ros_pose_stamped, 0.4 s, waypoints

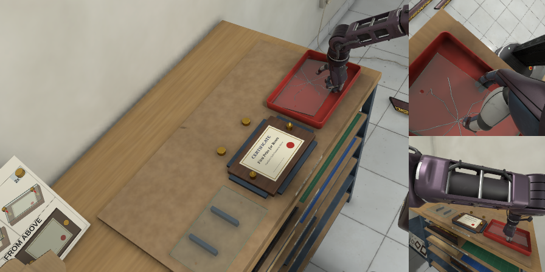R 508 -434 67, 67 -5 -74, -74 6 -68, 58, tips 10 9 104, 21 82 104, 6 78 106, -8 34 55, -18 33 50. Base. Camera 94 533 1089, 47 -43 -77, -79 -59 -15
pose: {position: {x: 0.5085, y: -0.4337, z: 0.0665}, orientation: {x: -0.634, y: 0.683, z: -0.264, w: 0.248}}
gripper: {position: 0.0577}
thumb: {thumb_x: 0.0097, thumb_y: 0.0094, thumb_z: 0.1043}
index: {index_x: 0.0207, index_y: 0.0818, index_z: 0.1041}
middle: {middle_x: 0.0065, middle_y: 0.0776, middle_z: 0.1061}
ring: {ring_x: -0.0084, ring_y: 0.0335, ring_z: 0.0555}
little: {little_x: -0.0177, little_y: 0.0332, little_z: 0.0497}
base: {forward: 0.0000, left: 0.0000, turn_left: 0.000}

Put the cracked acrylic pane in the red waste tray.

pose: {position: {x: 0.5079, y: -0.4332, z: 0.0503}, orientation: {x: -0.662, y: 0.713, z: -0.168, w: 0.157}}
gripper: {position: 0.0570}
thumb: {thumb_x: 0.0097, thumb_y: 0.0092, thumb_z: 0.1042}
index: {index_x: 0.0203, index_y: 0.0810, index_z: 0.1043}
middle: {middle_x: 0.0055, middle_y: 0.0762, middle_z: 0.1061}
ring: {ring_x: -0.0085, ring_y: 0.0335, ring_z: 0.0556}
little: {little_x: -0.0174, little_y: 0.0332, little_z: 0.0496}
